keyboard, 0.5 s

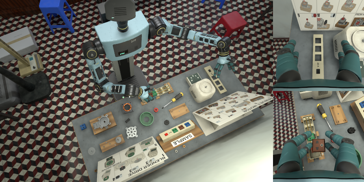R 99 1097 376, 65 74 13, 19 1 -98, 33, tips 19 -25 131, 19 25 131, -19 25 131, -19 -25 131. L 632 1086 541, 26 74 -61, -92 0 -39, 112, tips 19 66 131, 19 -66 131, -19 -66 131, -19 66 131. Base. Camera 2043, -1 94 34, 100 1 0

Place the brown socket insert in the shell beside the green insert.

R> d63 f51 w52 q9
